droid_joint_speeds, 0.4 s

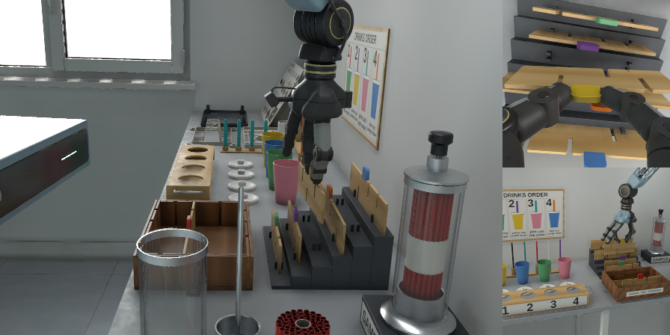R joints -29 34 12 108 -8 38 -59, 555 402 1037, 0 4 -100, -24 97 4, 26, tips 0 -26 175, 30 109 168, 0 23 177, -30 109 168. Torso joints 612. Camera 531 -606 1323, -9 96 -28, 99 11 3

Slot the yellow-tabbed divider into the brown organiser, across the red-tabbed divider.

[0.23, -0.19, 0.37, 0.37, -0.25, -0.06, -0.93, 0.93, 0.000, 0.000, 0.000, 0.000, -0.024, 0.013, 0.000, 0.000, 0.000, 0.000, -0.024, 0.013, 0.000]
